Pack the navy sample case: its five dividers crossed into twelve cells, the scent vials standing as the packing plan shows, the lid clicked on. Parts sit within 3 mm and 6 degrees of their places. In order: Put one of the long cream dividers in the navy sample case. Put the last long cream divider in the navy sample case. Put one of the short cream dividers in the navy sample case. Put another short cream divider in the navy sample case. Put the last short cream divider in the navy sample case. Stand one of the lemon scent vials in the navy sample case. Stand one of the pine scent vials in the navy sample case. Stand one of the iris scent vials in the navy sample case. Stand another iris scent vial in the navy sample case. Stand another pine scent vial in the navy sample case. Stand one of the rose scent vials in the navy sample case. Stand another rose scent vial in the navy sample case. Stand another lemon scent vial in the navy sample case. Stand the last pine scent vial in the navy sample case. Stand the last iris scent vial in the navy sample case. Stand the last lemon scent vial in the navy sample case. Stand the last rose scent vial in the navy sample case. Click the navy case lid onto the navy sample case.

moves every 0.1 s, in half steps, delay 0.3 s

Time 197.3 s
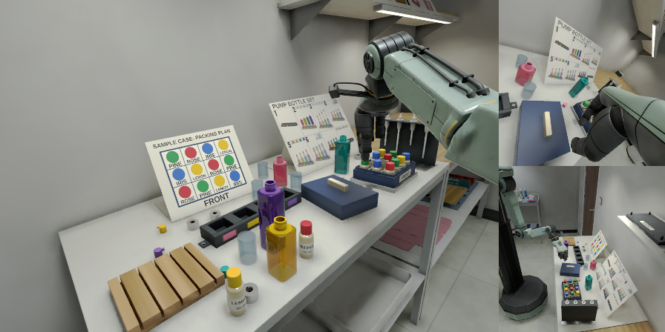C519 R566552411504600504527495596015t519532648i521580650m508552590r487548579e571525298

R418492432496500501500
R417494430
R417494430496500499500
R419494429
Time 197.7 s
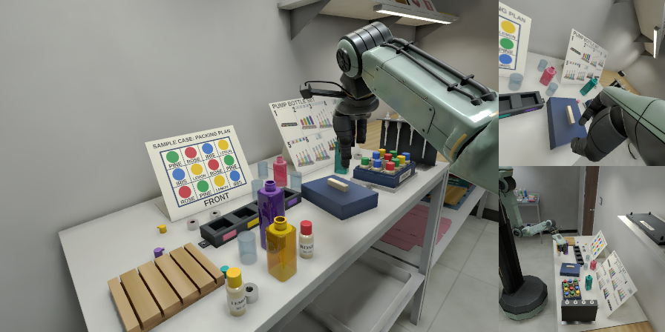C519 R548550396503600503527497596015t519532648i521580650m508552590r487548579e571526289

R419496429494498502500
R421496429
R422498426
R421502424496498501500
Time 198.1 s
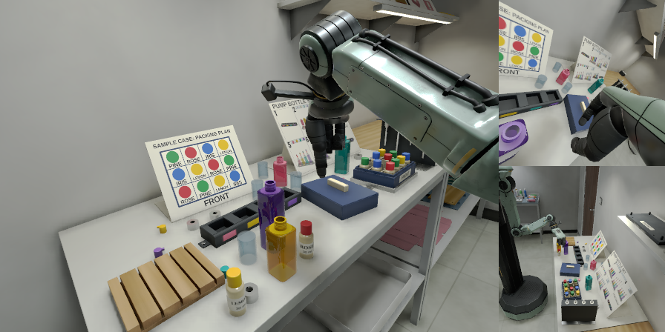C519 R528548378504600501527498596015t519532648i521580650m508552590r487548579e571526285

R425508423
R427512422497496503500
R428516420
R432522418499496503500
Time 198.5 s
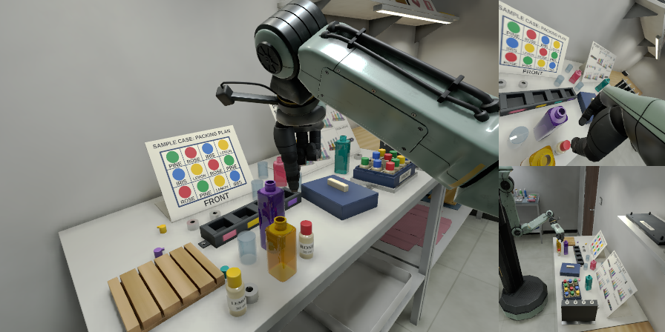C519 R514549363503600500526499596015t519532648i521580650m508552590r487548579e571526284

R435530419499496503500
R440536422497496503500
R446540428497496503500
R458542443
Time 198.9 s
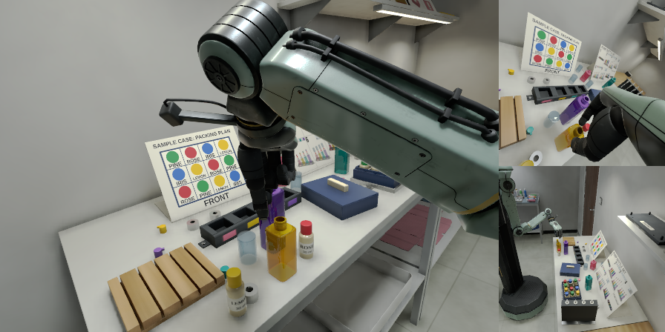C519 R497554344502600501524498597015t519532648i521580650m508552590r487548579e570526284

R476544468
R489540487
R497522497
hold
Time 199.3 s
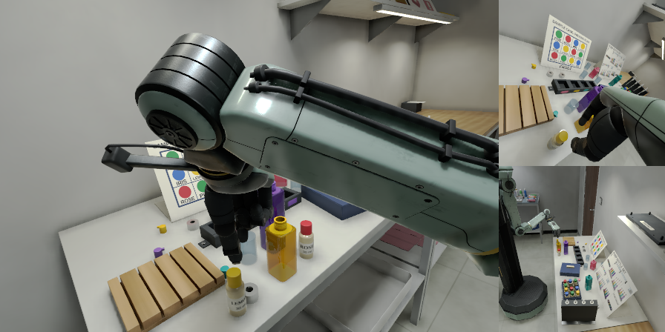C519 R490562334501600501522499597015t519532648i521580650m508552590r487548579e568526284

hold
hold
R493516505501498502500t500497500i499503500
R486532509
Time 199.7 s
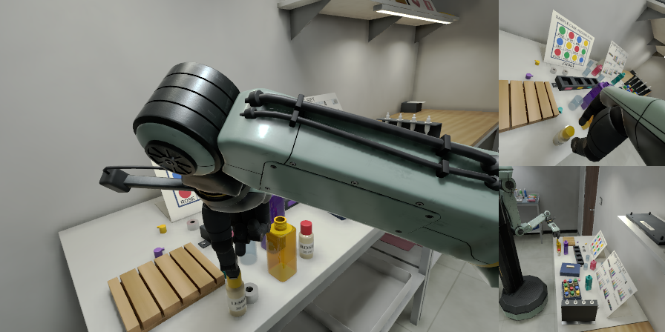C519 R490565333501600500522500597015t519532648i521580650m508552590r487548579e569526284

R490538508
R497534503
R500520500
hold
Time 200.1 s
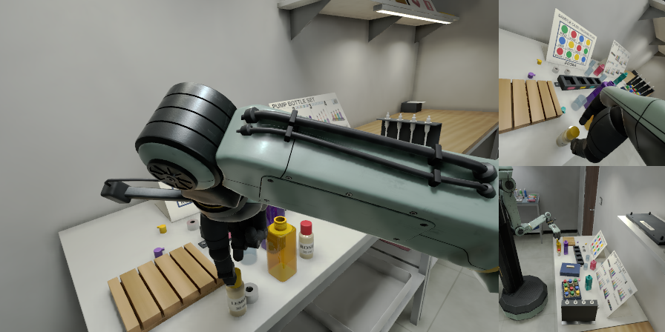C519 R488572335500600500521500598019t519530648i520583650m508552590r487548579e568526284

hold
Rt500501500i500499500
Rt500505500i500496500
hold
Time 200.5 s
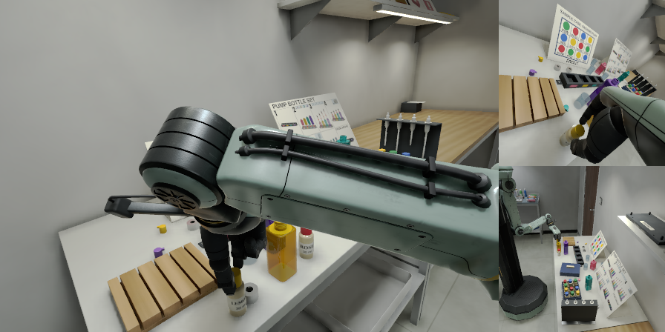C519 R488573335500600500521500598019t519530648i520583650m508552590r487548579e569526284

Ri500495500
Rt500503500i500495500
Rt500503500i500495500
Rt500503500i500495500
Rt500499500i500499500
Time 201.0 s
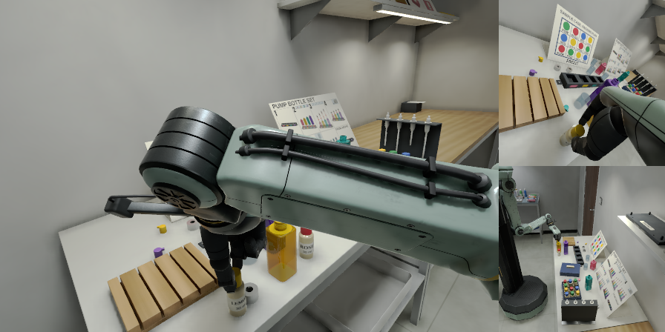C519 R488573335500600500521500598012t519534648i520578650m508552590r487548579e569526284

Rt501504499i501494498m500500498r500500499
Rt501510498i502490497m500499496r500500496
R500498500t501513497i502489497
R500478500m500500496r500500496
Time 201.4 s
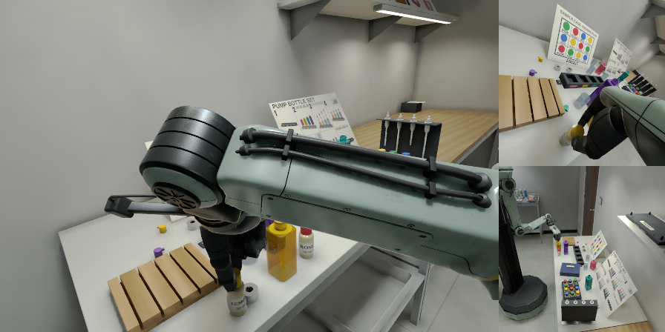C519 R488573335500600500521500598010t519535649i521575650m508552590r487548579e569526284

R503456503t501513497i501488497m500500496r500500497
R510434516501498502500m500500496r500500497
R519418529t502512497i502487496m500500496r500501497
R530412542501496502500
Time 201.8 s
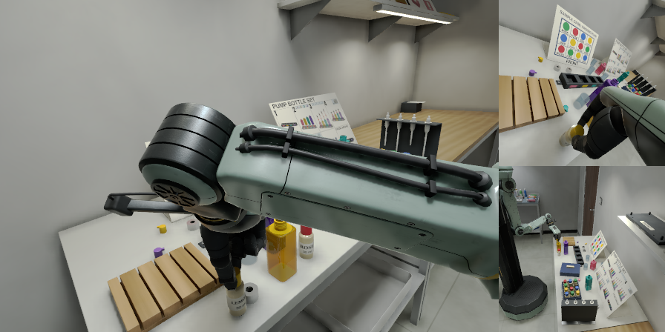C519 R488570335500600500521500598007t519537648i521574650m508552585r487548575e568526284

R537412550501494504500m500500496r500501497
R546420556
R552428560503496501500m500501497r500501497
R560440566
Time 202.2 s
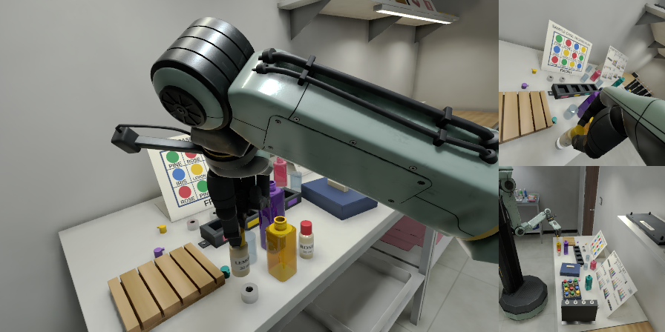C519 R493552342497600500518500598007t519537649i521574650m509552580r487549571e569526284

R569452567502498499500
R575468571m500501499r500502499
R578482574
R580492573
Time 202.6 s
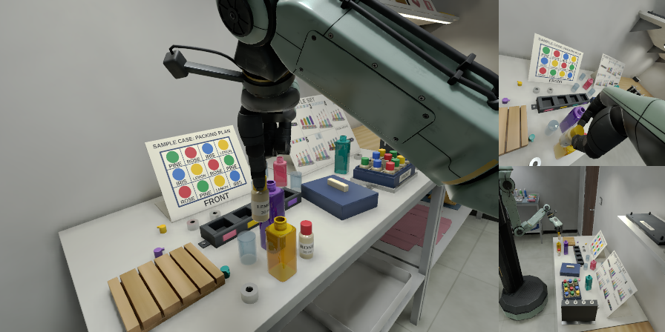C519 R507536358496600501515500599008t519537649i521574650m509553577r487550568e569526286

R580498575501500497500
R579504576
R577506576
R575508579
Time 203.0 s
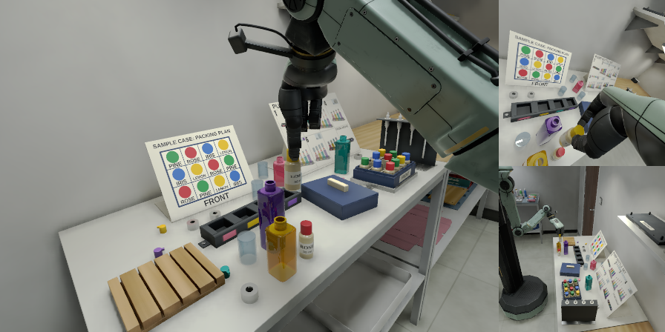C519 R522533372496600500515500599008t519537649i521574650m509554576r487552567e569526287

R575508579
R575508577501500497500
R575508579
R575510579
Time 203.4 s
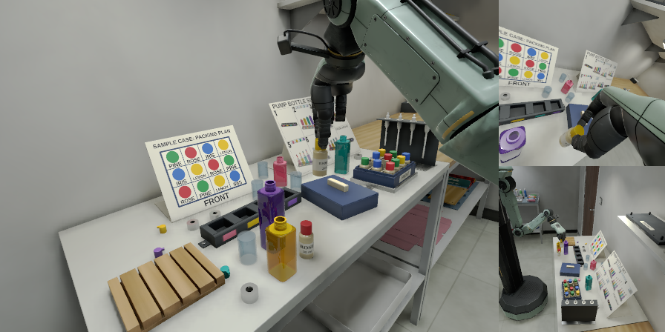C519 R539534389496600500515500599008t519537649i521574650m509554576r487552567e569525294

R575510579
R575510579
R575510579503500497500
R575510579
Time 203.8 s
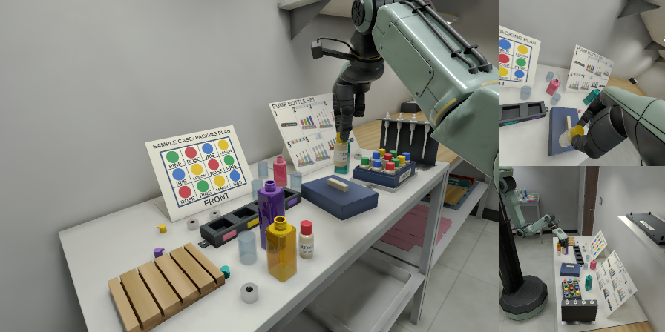C519 R558536408497600500514501599008t519537649i521574650m509554576r487552567e570523305

R573510578
R573510578
R575512579501502497500
R575512579
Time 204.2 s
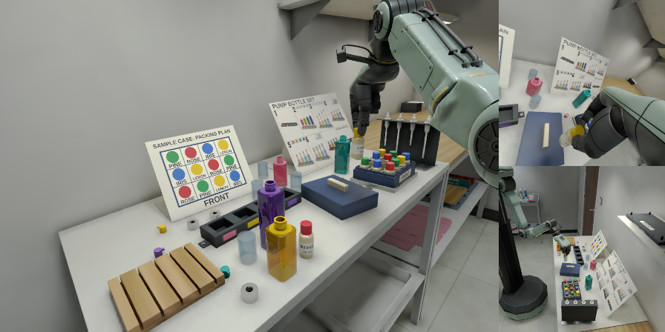C519 R573538424498600500514500599008t519537649i521574650m509554576r487552567e574519318

R573514578
R573520578502500499500
R570526575
R557534562
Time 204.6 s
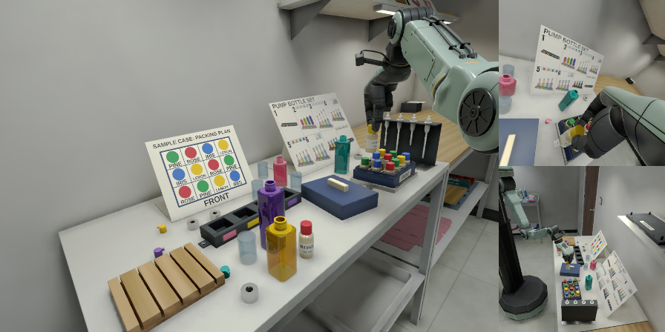C519 R592541443499600500514500599008t519537649i521574650m509554576r487552567e581512332

R542542546501500497500
R522548524
R503546508
R496530499
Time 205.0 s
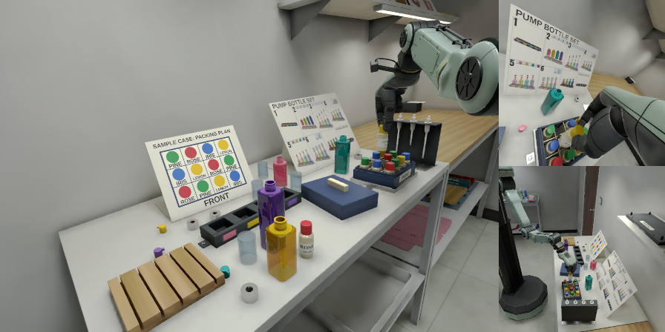C519 R604547456499600499514501599008t519537649i521574650m509554576r487552567e587504344

hold
R496502499
hold
hold
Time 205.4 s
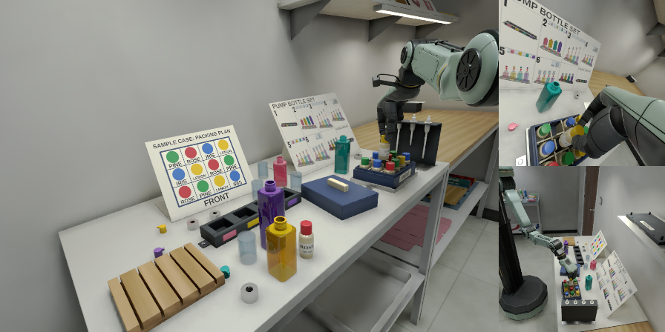C519 R606554458500600500514500599008t519537649i521574650m509554576r487552567e587504344

R500500500
R500508500
R502522499502500499500
R502536499
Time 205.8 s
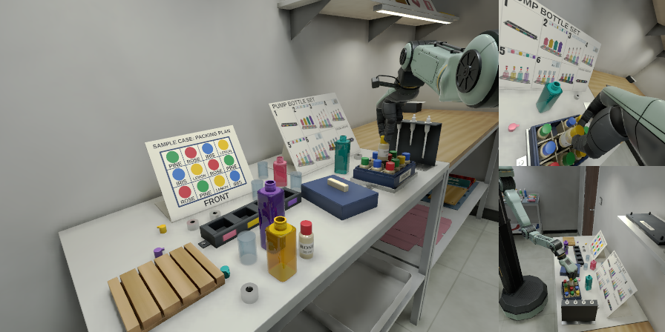C519 R606554458500600500514500599008t519537649i521574650m509554576r487552567e587504344

R502548499
R500552500
R500552500
R500544500
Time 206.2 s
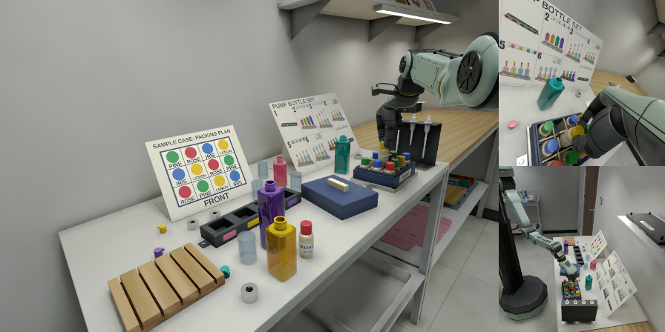C519 R606563458500600501514499599008t519537649i521574650m509554576r487552567e587505343

R500532500
R499520498
hold
hold
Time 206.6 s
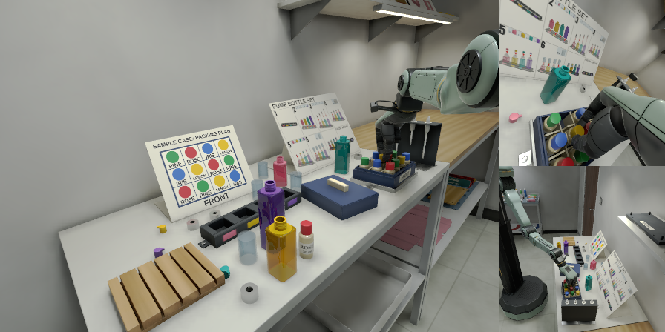C519 R606572458500600501514499599008t519537649i521574650m509554576r487552567e587504344

hold
hold
Rt502506498i501494498
Rt500499500i500499500
Ri500501500
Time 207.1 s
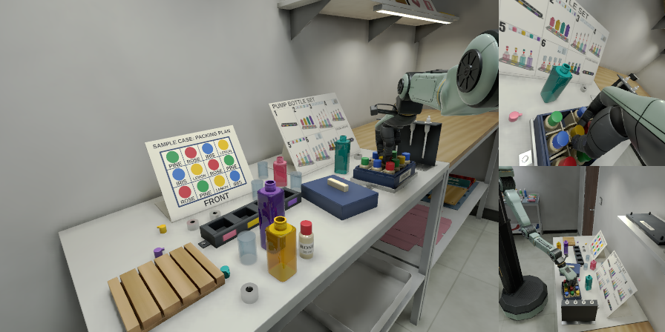C519 R606572458500600501514499599009t520536648i521574650m509554576r487552567e587504344

hold
Rt500499500i500501500
R500504500i500501500
Rt500496500i499505500
Rt500496500
Ri499506500
Rt501500500
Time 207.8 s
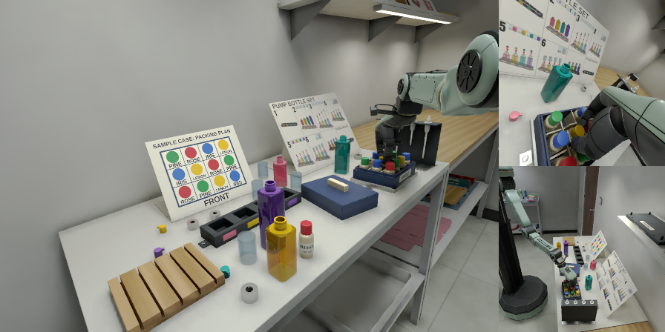C519 R606572458501600501514499599012t519534649i521575650m509554576r487552567e587504344

R500492500t500501500i499506501
R500470500t500501500m500500501r500499501
R491454493i500499500m500499506r500498506
R475452477m500498509r500496508
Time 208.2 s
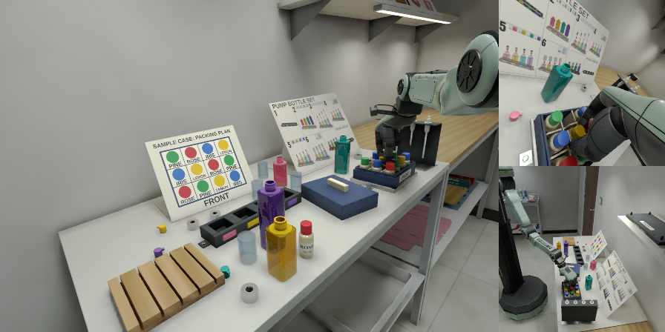C519 R606573458500600501514499599017t520531649i520581650m509554576r487552567e587505343

R455460459497500499500m499499509r500497508
R440472439497502497500m500498505r500499506
R428484426496502495500i500499500m500500503r500500504
R425492421494500496500m500501502
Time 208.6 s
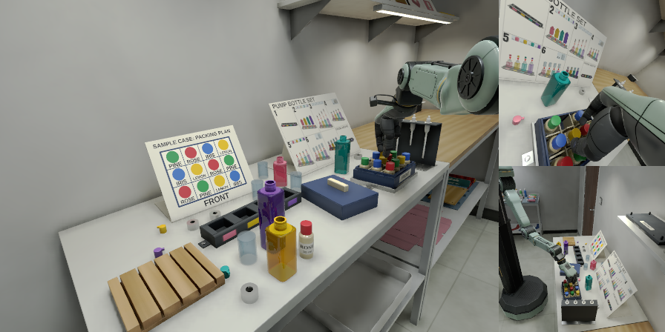C519 R603563454501600501514499599016t519532649i520581650m509552583r487549574e584509337

R425496421495500498500
R425498423495500498500m500501502r500500501
R425498421494500496500
R425498421494500496500
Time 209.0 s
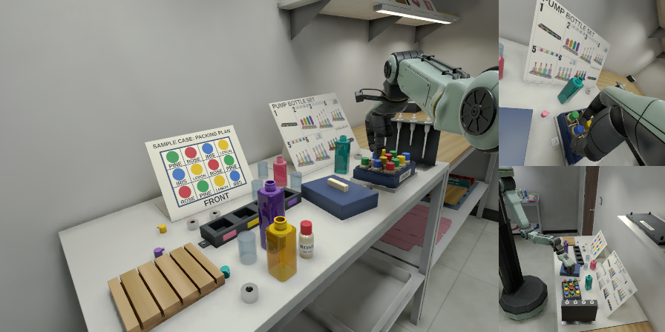C519 R587560438504600499515500599016t519532649i520581650m508552588r487548579e576518322

R425498421494500496500
R425498421495500498500
R426498420495500498500
R426500420494500496500
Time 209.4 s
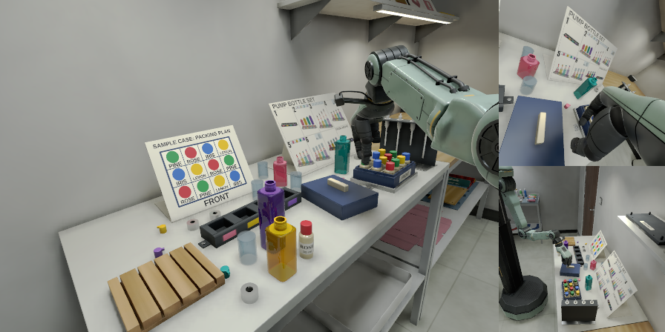C519 R571559421507600497515502599016t519532649i520581650m508552589r487548580e571523307

R425500421494500496500
R425498421495500498500
R426498420495500498500
R426498420494500496500
